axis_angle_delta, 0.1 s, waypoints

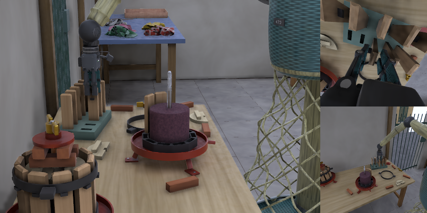R 853 -312 882, 0 0 -100, -56 -83 0, 34. Base. Camera 1421 1436 1363, -42 -86 -29, -90 44 0

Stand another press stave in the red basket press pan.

position: 0.0 0.0 0.1; rotation: -0.10 -0.12 0.99 0.8; gripper: 0.0
base: 0.0 0.0 0.0
